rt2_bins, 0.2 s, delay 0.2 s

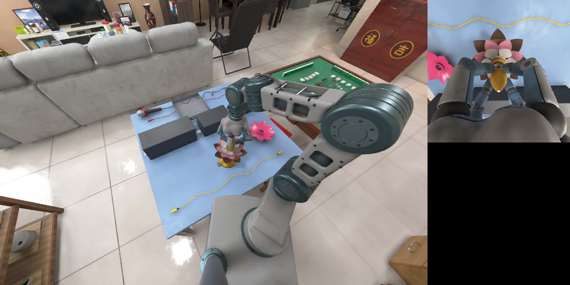R 397 144 203, 0 0 -100, 18 98 0, 29, tips 0 -24 156, 24 0 156, 0 24 157, -24 0 157. Base. Head 8 56. Camera 10 173 746, 55 8 -83, 14 -99 0

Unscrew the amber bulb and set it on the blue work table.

0 128 128 128 128 129 212 232 128 128 128 128 128 128 128 128 128 128 128 128 128 128 128 128 128
